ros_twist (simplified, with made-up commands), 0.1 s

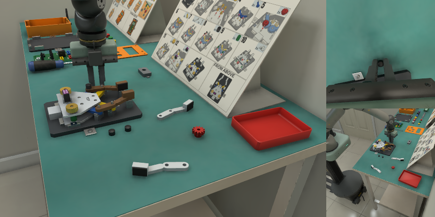R 551 288 12, 0 0 -100, 99 -16 0, 13. Camera 410 -401 363, 38 77 -52, 90 -43 3

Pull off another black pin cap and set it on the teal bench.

twist: {linear: {x: 0.000, y: 0.000, z: 0.000}, angular: {x: 0.00, y: 0.00, z: 0.00}}
gripper: {position: 0.028}
